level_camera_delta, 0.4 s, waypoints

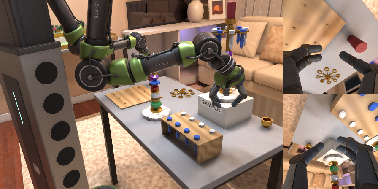R 269 358 735, 10 94 32, -95 0 31, 31, tips 0 -24 146, 12 24 147, -12 24 147. L -7 444 1385, 0 100 0, 47 0 88, 36, tips 0 27 130, 12 -26 131, -12 -26 131. Base. Camera 538, -3 39 92, 100 7 0

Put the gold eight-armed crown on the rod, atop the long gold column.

R499500499500500500501t500500500i500500500m500500500 L499500499500500500501t500500500i500500500m500500500 B523492377
